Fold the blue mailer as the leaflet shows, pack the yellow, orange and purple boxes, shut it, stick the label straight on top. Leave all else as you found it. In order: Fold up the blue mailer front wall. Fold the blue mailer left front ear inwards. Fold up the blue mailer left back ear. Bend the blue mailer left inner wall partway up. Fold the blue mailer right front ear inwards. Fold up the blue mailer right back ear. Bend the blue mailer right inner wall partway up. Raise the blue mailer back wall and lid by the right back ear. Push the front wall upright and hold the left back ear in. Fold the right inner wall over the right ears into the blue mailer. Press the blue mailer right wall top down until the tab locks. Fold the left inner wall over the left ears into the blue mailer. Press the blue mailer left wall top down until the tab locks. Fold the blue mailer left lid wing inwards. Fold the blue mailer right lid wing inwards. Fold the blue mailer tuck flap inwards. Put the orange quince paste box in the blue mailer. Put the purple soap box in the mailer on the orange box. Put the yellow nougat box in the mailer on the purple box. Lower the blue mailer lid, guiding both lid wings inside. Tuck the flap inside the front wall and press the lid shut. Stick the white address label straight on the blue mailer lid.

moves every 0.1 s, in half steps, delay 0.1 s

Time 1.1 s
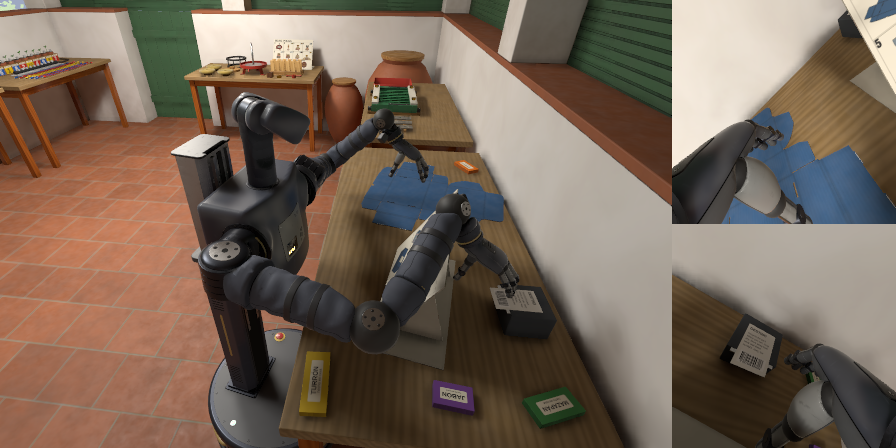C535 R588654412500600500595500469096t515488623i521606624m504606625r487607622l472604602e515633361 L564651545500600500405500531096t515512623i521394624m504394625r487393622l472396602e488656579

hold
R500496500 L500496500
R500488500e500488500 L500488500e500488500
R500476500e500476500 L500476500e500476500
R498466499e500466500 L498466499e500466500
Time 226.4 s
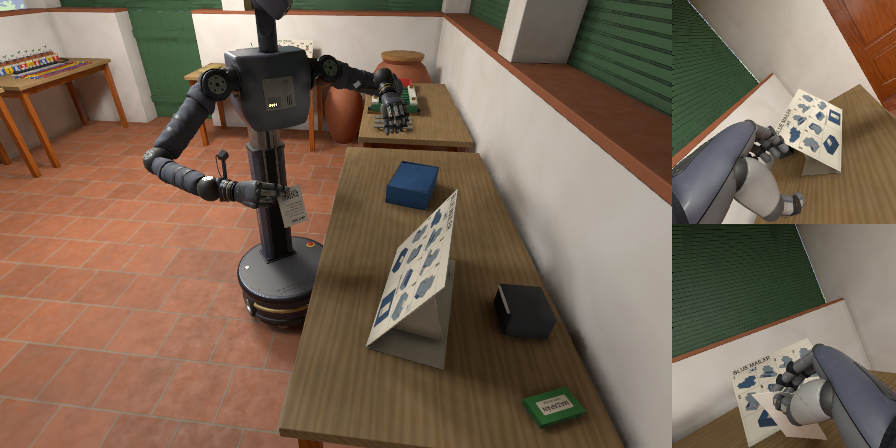C535 R465628479591528530540456419000t515541623i523552625m506552624r490543556l478542551e350632533 L548611556508590457484544588056t515489624i521418625m504418625r488417622l473415609e561606671

B501498574
B501498570
B501498563
B501498556
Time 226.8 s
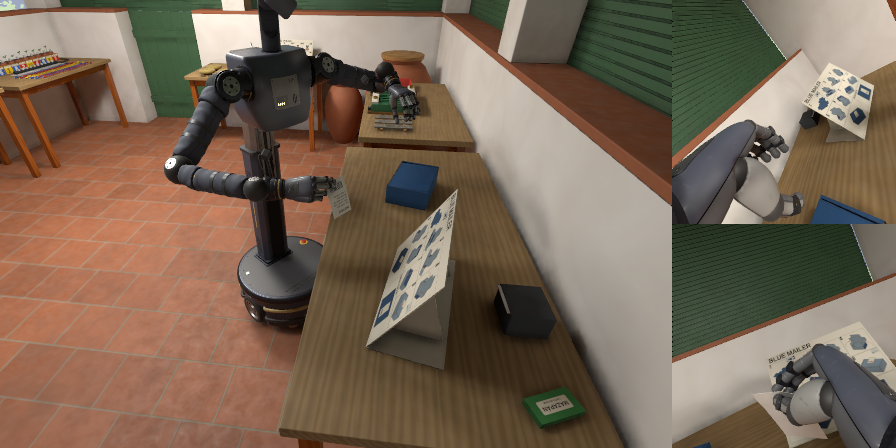C535 R498628491582528550557456431000t515541623i523552625m506552624r490543556l478542551e374632517 L561611584518590460464544582056t515489624i521418625m504418625r488417622l473415609e548606699

R498500499 B501498547
R497500498 B501498537
L499500497 B501497525
B502497512
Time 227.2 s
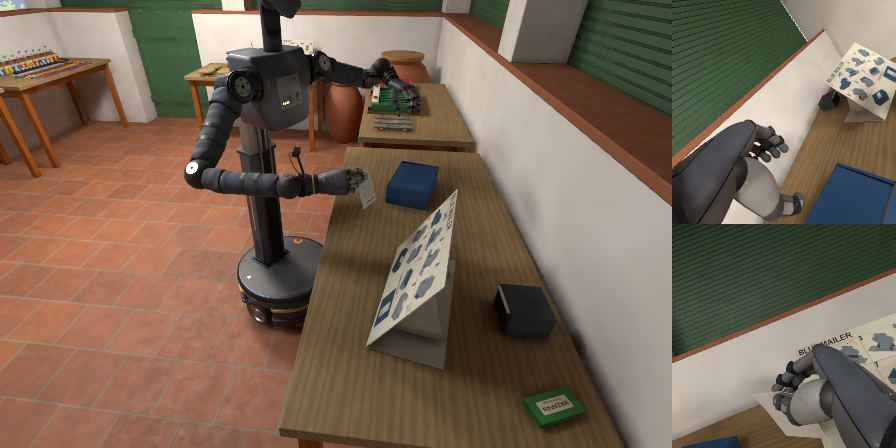C535 R518628503574528562567456440000t515541623i523552625m506552624r490543556l478542551e391632510 L566610605523590463452544576056t515489624i521418625m504418625r488417622l473415609e536606717

R498500496 L499498497
hold
L499500497
hold
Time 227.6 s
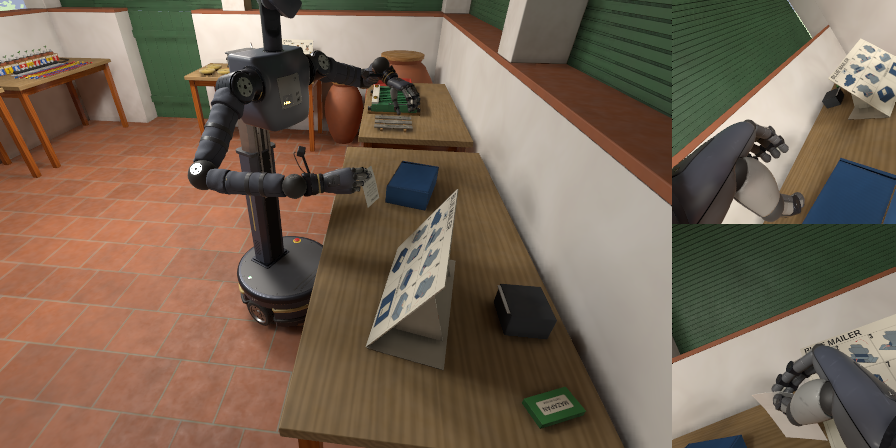C535 R520628505573528563568456441000t515541623i523552625m506552624r490543556l478542551e393632510 L567610607524590463450544575056t515489624i521418625m504418625r488417622l473415609e535607718

hold
hold
L500500500
hold
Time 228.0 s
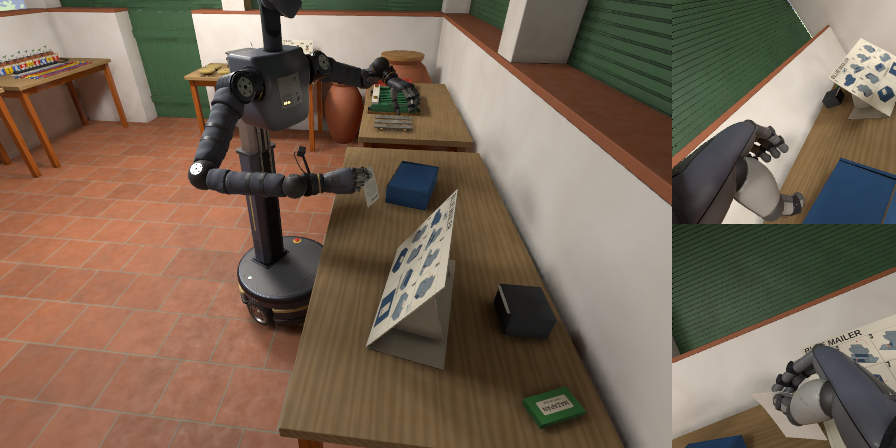C535 R520628505573528563568456441000t515541623i523552625m506552624r490543556l478542551e393632510 L567610607524590463450544575056t515489624i521418625m504418625r488417622l473415609e535607718

hold
R526510534501500498500 L510524503505504503500t500495500i500504500m500504500r500504500l500504500 B500500500
R553520568500500496500 L518548506511510504500t500488500i500512500m500512500r500512500l500512500
R564522581501500494500 L522554506511512504500t500497500i500501500m500501500r500506500l500506500
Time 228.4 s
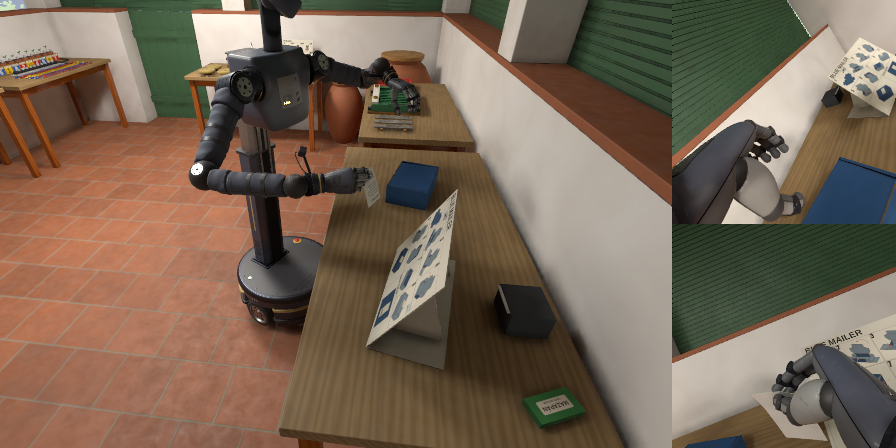C535 R522629508573527563568456441000t515541623i523552625m506552624r490543556l478542551e395633510 L567612608523591465451542576054t515488624i521419625m504419625r488418622l473417609e534607719

R564520581500500496500 L524552507510510506500t500493500i500503500m500501500r500505499l500505500
R563520579500498496500 L521552503510510506500t500497500i500505500m500505500r500504500l500503500
R559518577 L519550504511510504500i500505500m500505500r500504500
R558518578499500497500e558520520 L518548506511510504500t500497500i500504500m500505500
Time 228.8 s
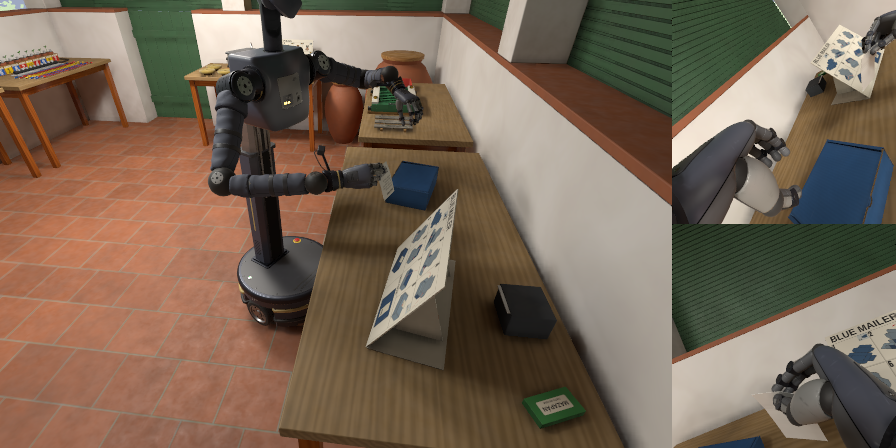C535 R537634525573524564566453441000t515541623i523552625m506552624r490543556l478542551e407642516 L572625609517594471456533584038t515479624i521426625m504425625r488427622l473426609e534608718

R560518579e559518523 L518548506511510504500t500495500m500500499
R562518580500498500500 L520550505511510504500t500498500i500501500m500501500
R560516579 L520552505511510504500t500497500i500503500m500502500
R560514579t498509497 L520552505511510504500t500501500i501500500m500501500
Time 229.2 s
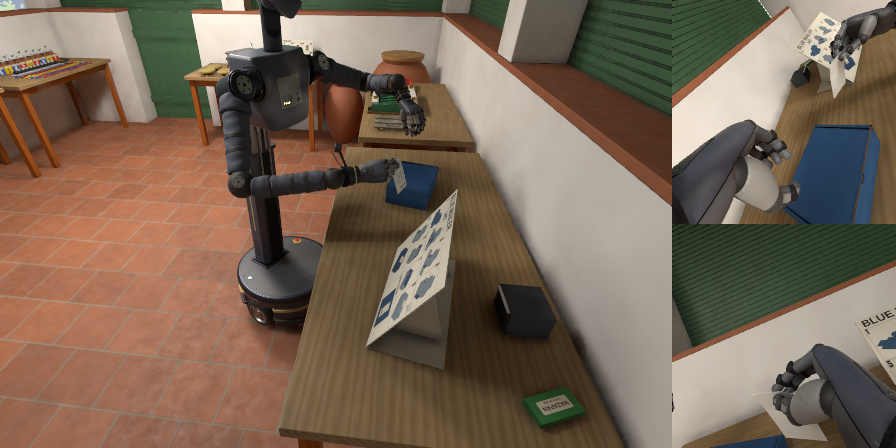C535 R551638543573523565566452442000t515541623i523552625m506552624r490543556l478542551e421646522 L576636610511597479462524589031t515475624i521430625m504429625r488430622l473427609e535610716

R560512579499498502500 L520552505513510505500i500499500
R560512579 L520554505513510505500
R559512581501498503500 L523556504511510504500
R558508583500496504500 L523560504513512505500
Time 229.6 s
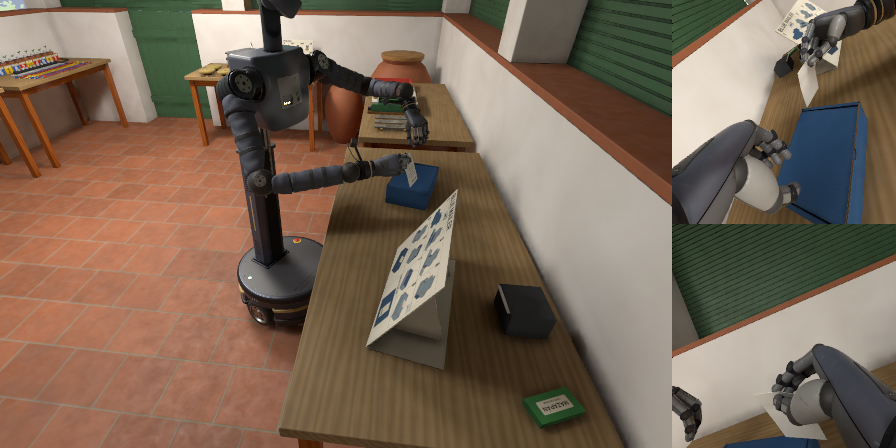C535 R564641561572523566567453443000t514541624i523552625m506552624r490543556l478542551e436648530 L581648612506599487469514594031t515476624i521430625m504430625r488430622l473427609e537615711

R556504579497496505500e568482526 L522560506515512506500
R548504568497498505500 L520556505513510505500
R539502553499498506500 L519548504510510503500
R520500530 L511526502506506501500
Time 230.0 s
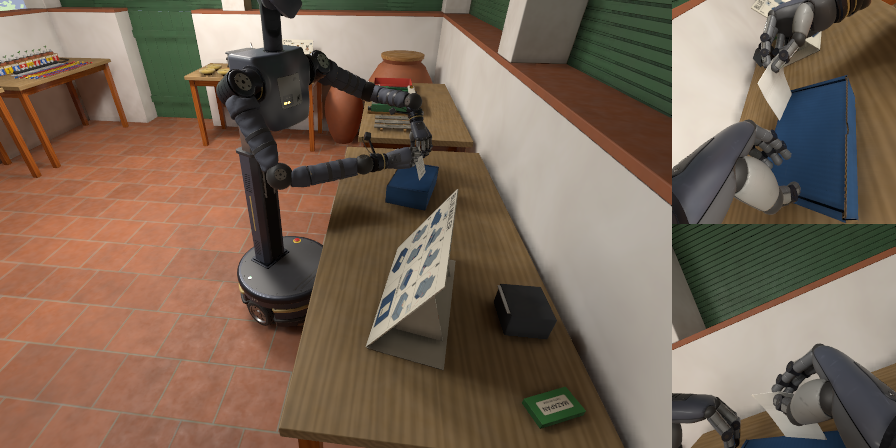C535 R577642578569526567570454446000t514541624i523552625m506552624r490543556l478542551e450646537 L586661613501600497477503597031t515476624i521430625m504430625r488430622l473427609e539619705

hold
hold
hold
hold
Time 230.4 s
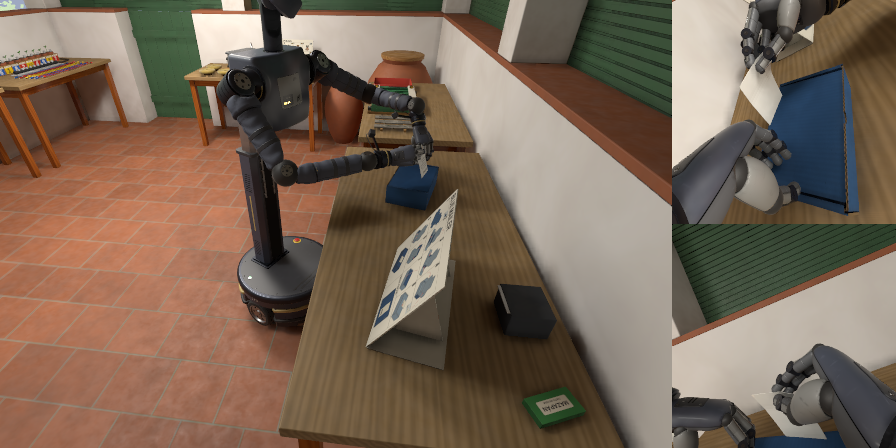C535 R579642582568528568571456446000t514541624i523552625m506552624r490543556l478542551e454644537 L587665614500600500479500598031t515476624i521430625m504430625r488430622l473427609e539620702

hold
R516512493497486501500
R526524487496476502500
R514532492498482503500t500510497i499494498 L500500500
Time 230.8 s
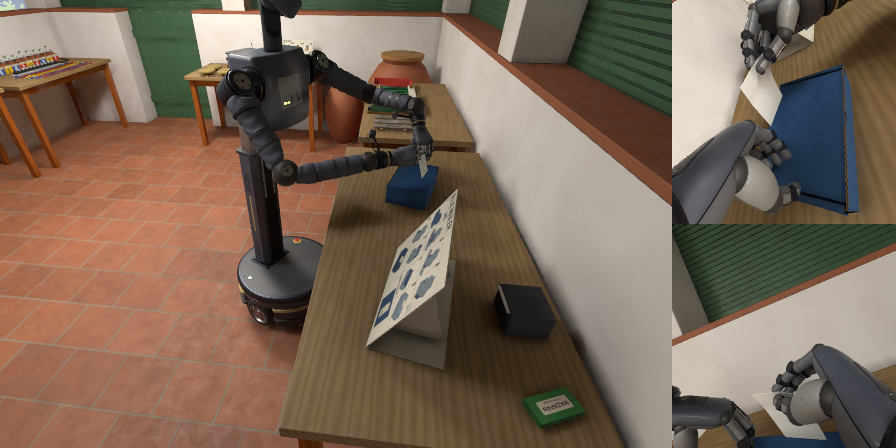C535 R581643581565528570574455450000t514541624i523552625m506552624r490543556l478542551e455644539 L587665614500600500479500598031t515476624i521430625m504430625r488430622l473427609e539620703

R495534501
R475544511
R460552516
R461548514t500511495
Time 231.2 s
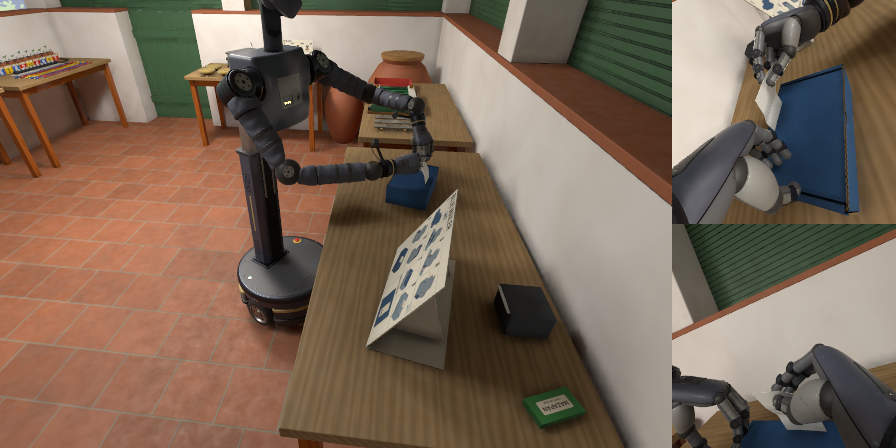C535 R580652582559530575578456456000t514540624i523552625m506552625r490543556l478542551e455647545 L587665614500600500479500598031t515476624i521430625m504430625r488430622l473427609e539620703

R470538512t501512495i498493497m500493497
R475534511
R478530510
R485516505i499494498
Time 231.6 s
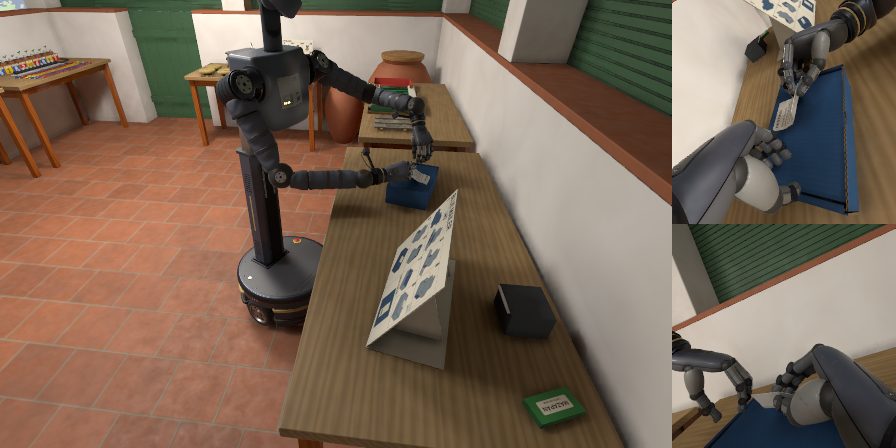C535 R573661585559530575578456456000t514540624i523551625m506551625r490543556l478542551e447654552 L587665614500600500479500598031t515476624i521430625m504430625r488430622l473427609e539620703

hold
R500500500
Ri499495498
L501500494500502500500
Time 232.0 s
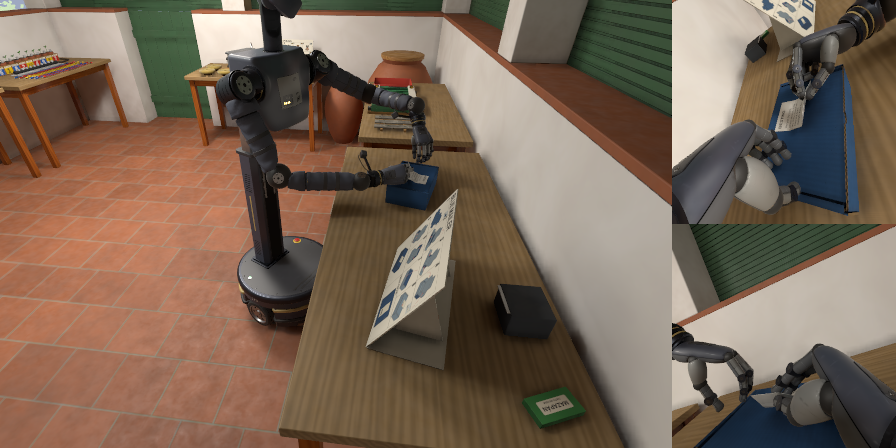C535 R571663585559530575578456456000t514540624i523550625m506551625r490543556l478542551e445655554 L587665614500600500479500598031t515476624i521430625m504430625r488430622l473427609e539620703

L515502458500510500500
L529504419500518500500
Rt502513496 L523504398500524500500
L508504398500524500500
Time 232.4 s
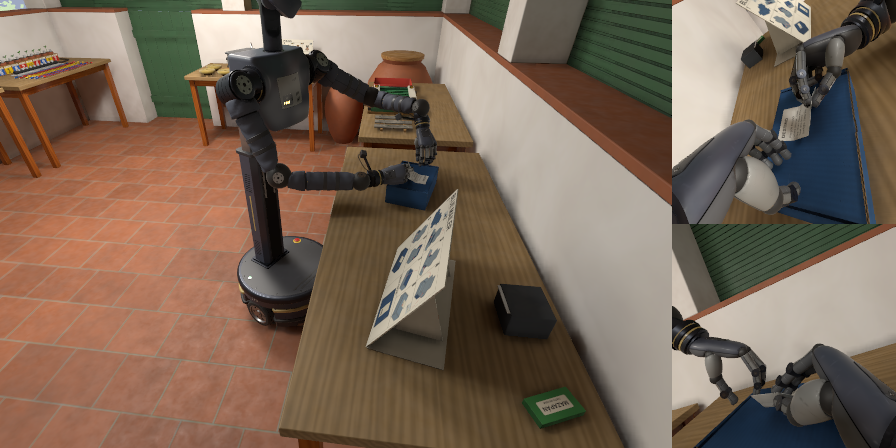C535 R571663586559530575578456456000t514540624i523550625m506551625r490543556l478542551e445655554 L590665605500600500486500599031t515476624i521430625m504430625r488430622l473427609e543623692

L490504413500514500500
L478508434
L481520461
L491532483
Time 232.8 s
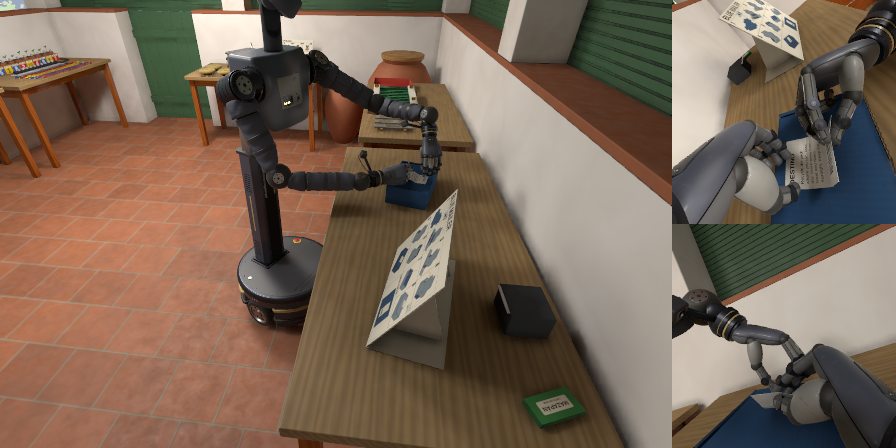C535 R571663585559530575578456456000t514540624i523550625m506551625r490543556l478542551e445655554 L589667585499600500498500600031t515476624i521430625m504430625r488430622l473427609e546625674

L496530495
Rt502510497i499496498m500495498 L498522499
Rt501503499i500499499m500498499 L499522502m500500501
R501502498500500500500t500499500i500501500m500500499
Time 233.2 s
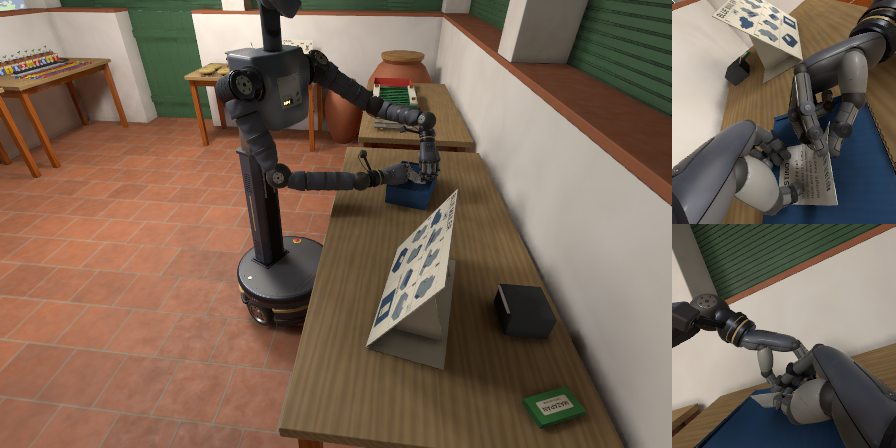C535 R571663586559530575578456456000t514540624i523550625m507552625r490543556l478542551e446655554 L588670583500600499497501600032t515477624i521431625m504430625r488430622l473427609e545627672

R503502499t500498500i500503500m500501499
Rt500497500i500504501m500503500 Lt500498500i500498501m500499501
Rt500496500i500505500m500504500 Li500497501
Rt501490500i500509500m500509500r500498504l501498504 Lt500497500
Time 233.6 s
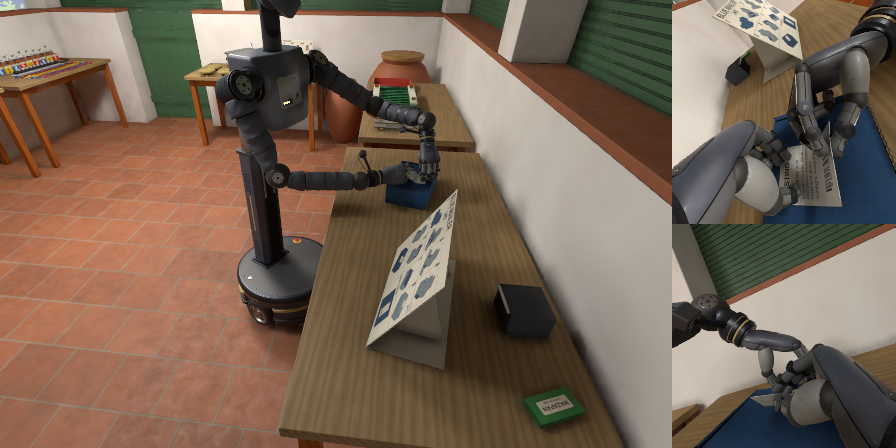C535 R571663586559530575578455456000t514538624i523553625m507554625r490543556l478542551e445655554 L588670583500600499497501600031t515478624i521432625m504431625r488430622l473427609e545627671

Rt501490500i500508500r500499504l500499503 Lm500498501
Rt502491500r500498506l501498506 Li500496501
Rt503494500r500500504l500499503
Rr500500503l500500503 Lt500496500
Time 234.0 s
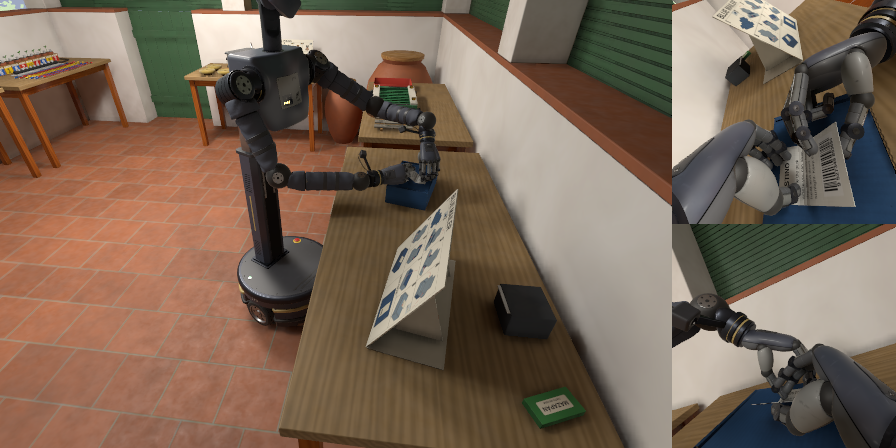C535 R571663586559530575578455456018t513529624i523562625m507562625r490541560l478540555e445655554 L588670583500600499497501600031t515478624i521432625m504431625r488430622l473427609e545627672

Rt504497501r500500502l500500502 Li501495501m500497502
Rt505497501i500501500r500500502l501499502
Rt505498501r500500502l501500501
Rl501500501
Rt505499501r500499501l500500501 Li500495500m499497501
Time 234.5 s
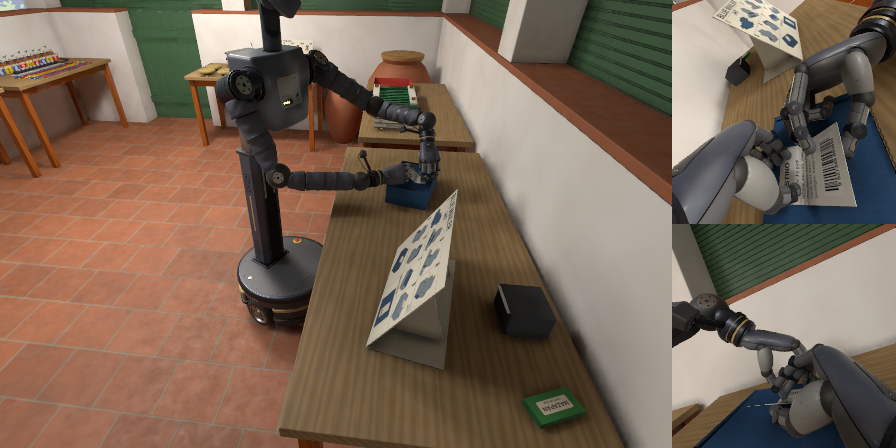C535 R571663585560530575578455456021t514527624i523563625m507563625r490541565l479539559e445655554 L588670583500600499497501600032t515477625i521431625m504431625r488430622l473427609e545627672

R499500502r500499501 Lt500496499
R495498504t504499501e493500489
R490496506e487502486
R485496505t500502500e483502485 Lt500495500
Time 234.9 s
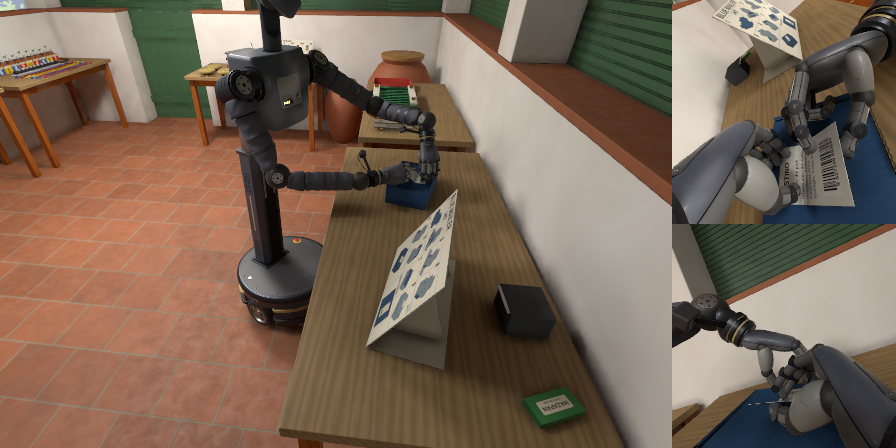C535 R570663586559530575578455456020t517528625i523563625m507563625r490540566l478539560e445655553 L588670583500600499498501600033t515477624i521428625m504430625r488430622l473427609e545627672

R477494507t497503499e477504480 Li499500500m500499500
R470486508t497499499i500504500m500505500e471502467 Lt501492499i500503500m500501500
R463472488 Lt501488497i500506499m500503499
R459458462 L500520500t501489498m500503500
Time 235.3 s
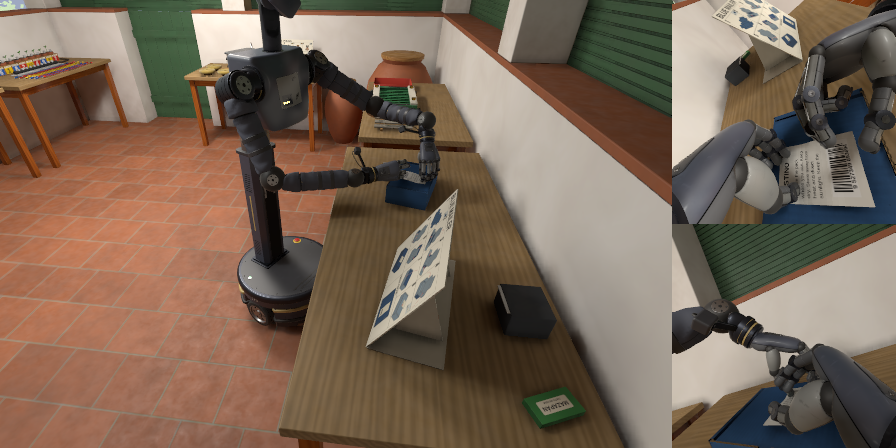C535 R564660588559530575578455456020t516529624i523564625m507564625r490540566l478539560e440656548 L588670583500600500497500600033t515476625i521428625m504430625r488430622l473427609e545627671

R461454436 L498506503t501495499i500504500m500501500
R466456427t499495500i500505500m499505500 L493494508503504499500t500503501i500501501
R481472454t499487500i500513500m499513500 L475492515502512501500t499510502i500498501m500497501
R494490487 L455494522500520500500
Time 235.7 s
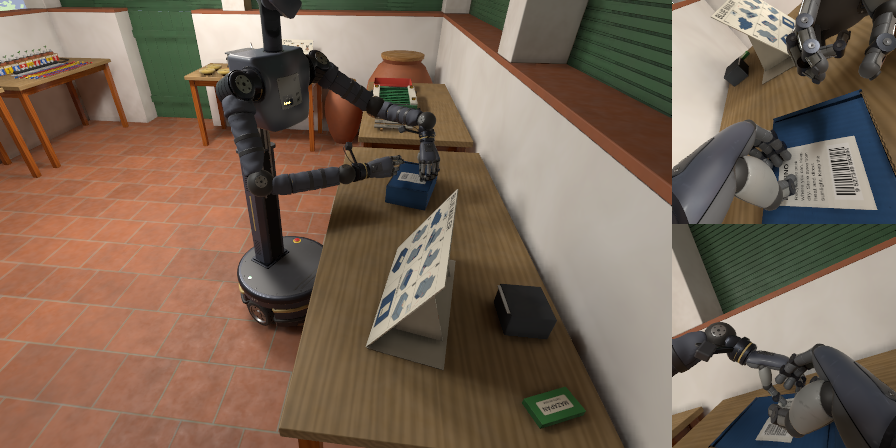C535 R556651576560530574578456456028t515525624i523568625m507569625r490540566l478539560e432649528 L587670583500600500499500600020t516467623i521432625m504432624r488430622l473427609e545627672

R499498502t500492500 L461504519500516500500
L477512512500508500500
L489514503
L496510500502502501500
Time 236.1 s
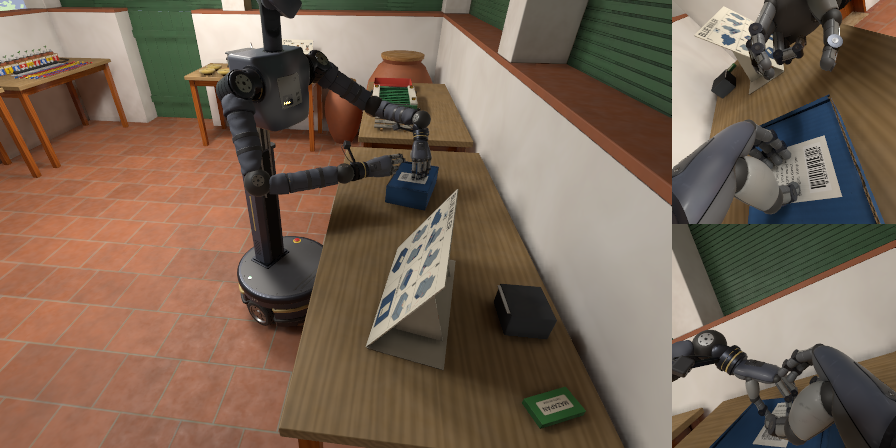C535 R555649574559530575578456456051t515514624i523580625m506580625r490540566l478539560e431648526 L580671586500600500509500600031t515476624i521430625m504430625r488430622l473427609e544628677

L495502501502504501500t501500500
L490492506502506501500
L470492512500512500500
L451496520499518502500
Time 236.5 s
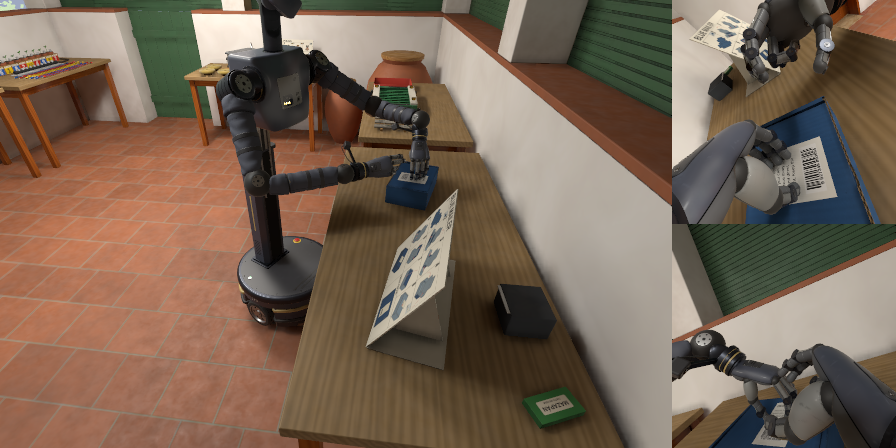C535 R555650574559530575578456456052t515513624i523580625m506580625r490540566l478539560e431648527 L578670587500600500512500599031t515476624i521430625m504430625r488430622l473427609e544628678

L458506517500514500500
L476512509500506500500
L491512504
L499504502
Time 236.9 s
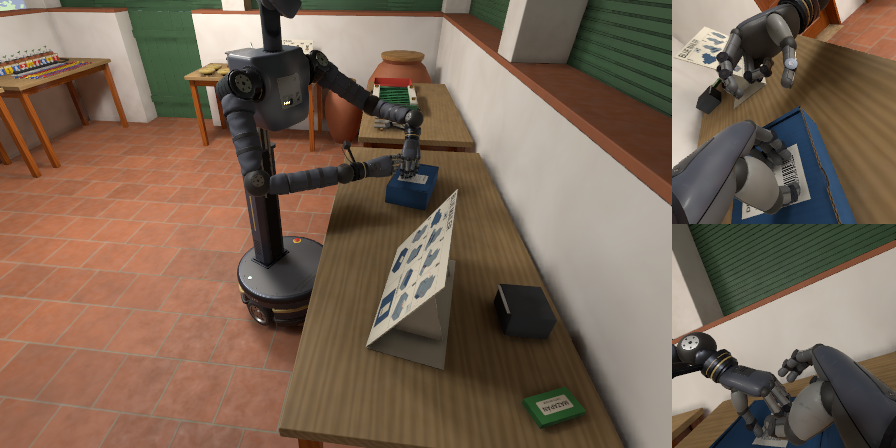C535 R555649574559530575578456456052t515513624i523580625m506580625r490540566l478539560e431648527 L570671590500600500522500598031t515476624i521430625m504430625r488430622l473427609e542629683

L499480502502498501500
L502454504502492501500t500505500i500496500m501496500r500496500l500496500e512478512
L519444523500482500500t500511500i500490500m500489500r500489500l500490500
L534450545500476500500m500491500l500492500
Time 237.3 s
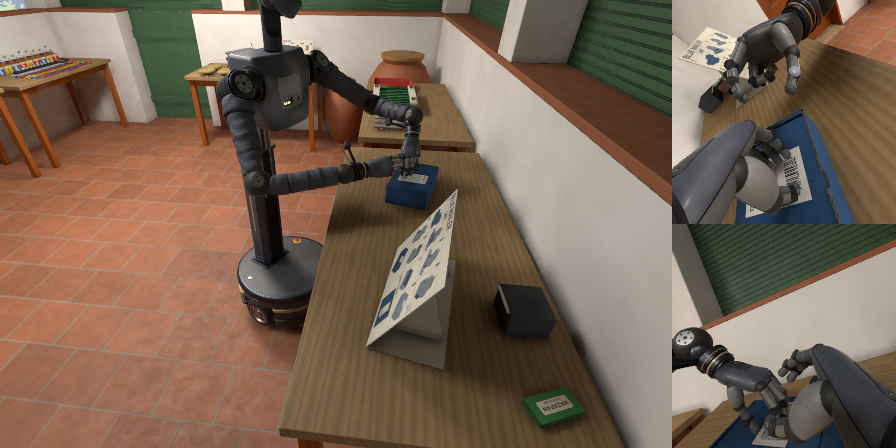C535 R555650574559530575578456456052t515513624i523580625m506580625r490540566l478539560e431648527 L570666591500600500519500598034t515477624i521429625m504429625r488429622l473426609e543627684

L539454555500474500500t500506500l500495500
L541456556500474500500
L542456555500474500500
L538458550500474500500
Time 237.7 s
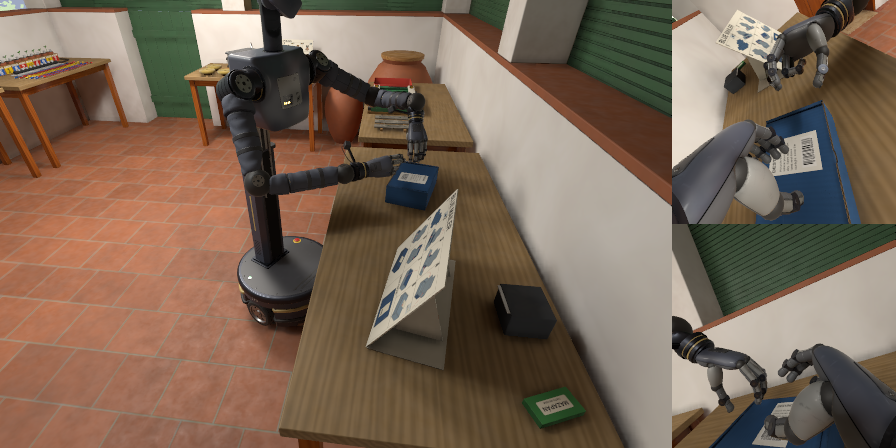C535 R555649574559530575578456456052t515513624i523580625m506580625r490540566l478539560e431648527 L578655602500600500500500600052t515487624i521420625m504420625r488419622l473417609e544621694

L524474530500484500500
hold
hold
hold
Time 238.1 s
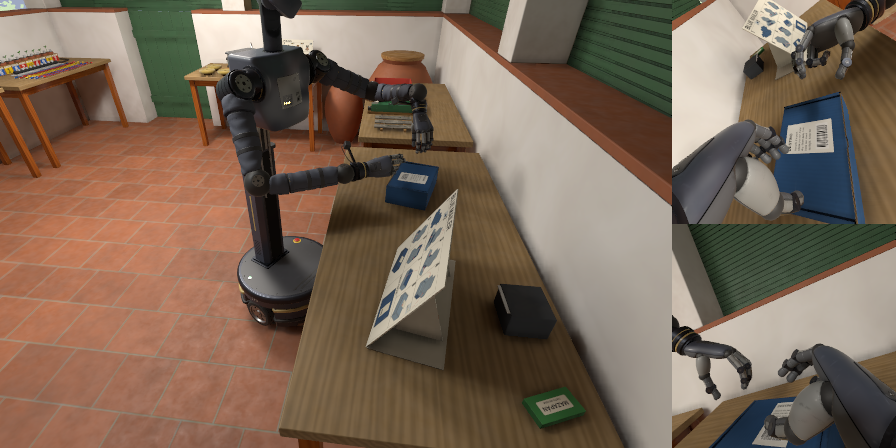C535 R555649574559530575578456456052t515513624i523580625m506580625r490540566l478539560e431648527 L584650609500600500487500599052t515487624i521420625m504420625r488419622l473417609e543617699

hold
hold
hold
hold
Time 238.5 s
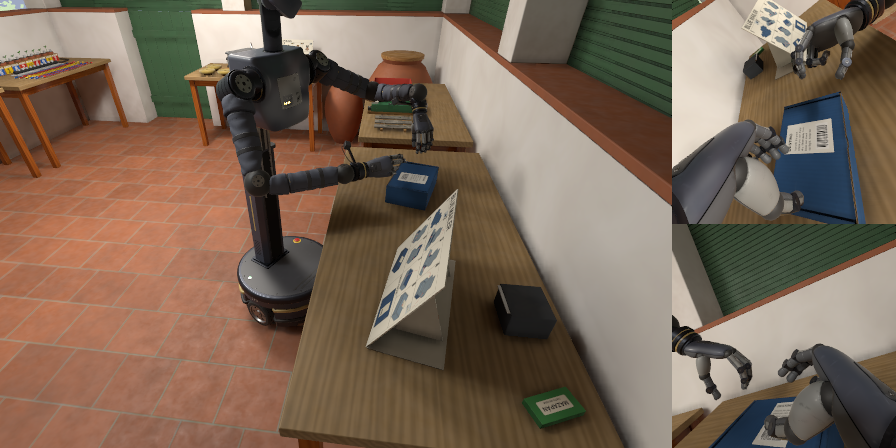C535 R555650574559530575578456456052t515513624i523580625m506580625r490540566l478539560e431648527 L584650609500600500488500599052t515487624i521420625m504420625r488419622l473417609e543617699

hold
hold
hold
hold
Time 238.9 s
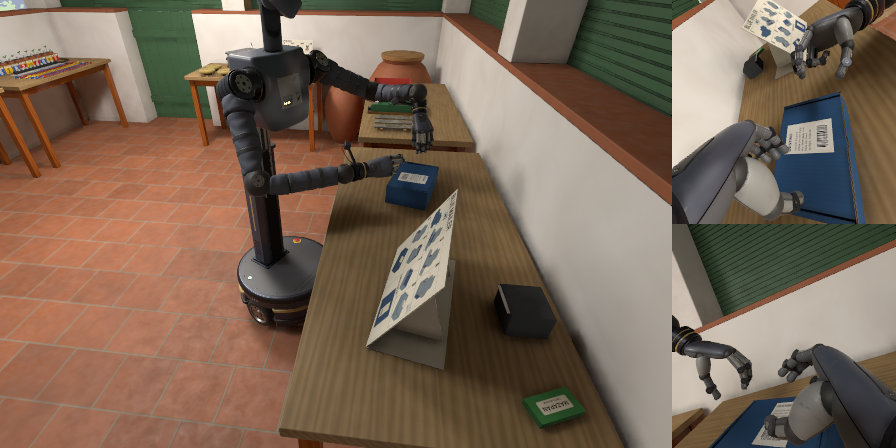C535 R555650574559530575578456456052t515513624i523580625m506580625r490540566l478539560e431648527 L584650609500600500488500599052t515487624i521420625m504420625r488419622l473417609e543617699

hold
hold
hold
hold
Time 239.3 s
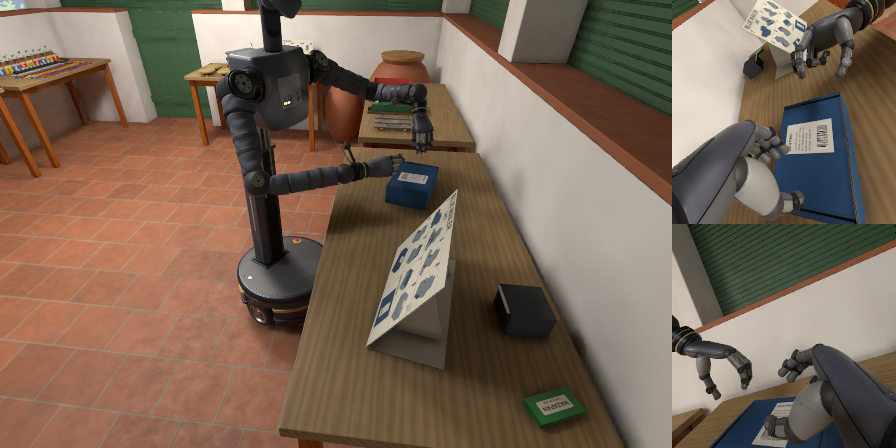C535 R555650574559530575578456456052t515513624i523580625m506580625r490540566l478539560e431648527 L584650609500600500488500599052t515487624i521420625m504420625r488419622l473417609e543617699

done
